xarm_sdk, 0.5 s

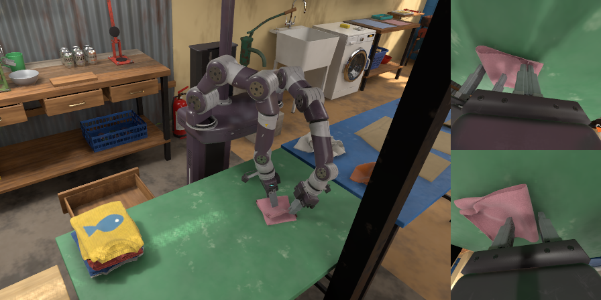R 376 -40 819, 22 20 -95, -90 43 -12, 50. L 473 -23 828, -27 -27 -92, 90 -41 -14, 2. Base. Camera 1043 -834 1709, -66 52 -55, 59 81 6
right.set_servo_cartesian([375.8, -40.2, 819.1, -173.1, 15.9, -113.6])
right.set_gripper_position(453)
left.set_servo_cartesian([473.5, -23.1, 828.3, -171.1, 20.8, 68.6])
left.set_gripper_position(19)
base.move(0.0, 0.0, 0.0)

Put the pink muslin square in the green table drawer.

right.set_servo_cartesian([376.4, -40.1, 815.5, -173.2, 15.9, -113.6])
right.set_gripper_position(12)
left.set_servo_cartesian([473.7, -22.8, 828.2, -171.1, 20.8, 68.7])
left.set_gripper_position(0)
base.move(0.2, 0.0, 0.0)
